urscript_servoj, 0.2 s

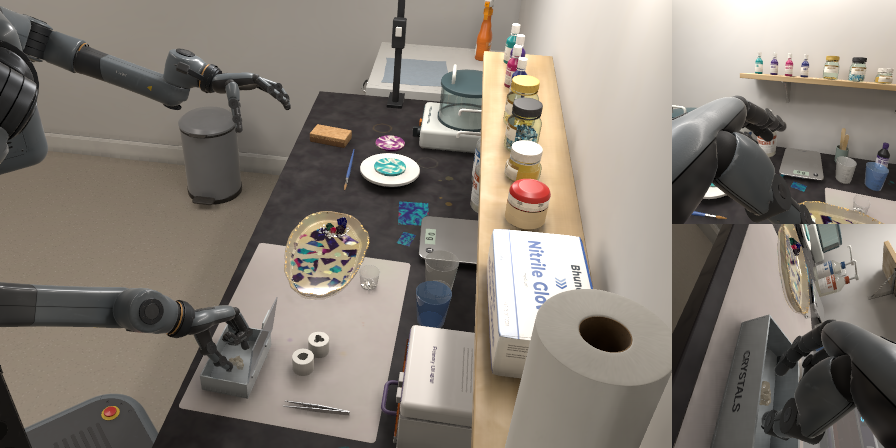R joints -46 12 -8 108 -22 -12 -5, 318 -364 39, 28 -45 -85, 92 36 12, 24, tips 17 18 124, 26 74 125, 6 44 75, -13 40 67. L joints 34 51 -59 91 -20 8 121, 608 23 292, 7 -78 -62, -90 23 -38, 96, tips 17 13 122, 29 -106 123, 6 -107 125, -18 -107 121. Torso joints 787. Camera -54 -1220 1004, 46 66 -59, 82 -57 1
servoj([-0.7970, 0.2159, -0.1361, 1.8819, -0.3916, -0.2025, -0.0786]) # right
rq_move(190) # right
set_thumb([0.017, 0.018, 0.124]) # right
set_index([0.026, 0.074, 0.125]) # right
set_middle([0.006, 0.044, 0.075]) # right
set_ring([-0.013, 0.040, 0.067]) # right
servoj([0.5953, 0.8851, -1.0239, 1.5855, -0.3413, 0.1393, 2.1090]) # left
rq_move(0) # left
set_thumb([0.017, 0.013, 0.122]) # left
set_index([0.029, -0.106, 0.123]) # left
set_middle([0.006, -0.107, 0.125]) # left
set_ring([-0.018, -0.107, 0.121]) # left
set_torso([0.787])

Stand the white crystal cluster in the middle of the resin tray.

servoj([-0.7797, 0.1937, -0.1278, 1.8383, -0.3999, -0.1757, -0.0878]) # right
rq_move(200) # right
set_thumb([0.017, 0.022, 0.124]) # right
set_index([0.026, 0.071, 0.125]) # right
set_middle([0.006, 0.044, 0.074]) # right
set_ring([-0.013, 0.040, 0.066]) # right
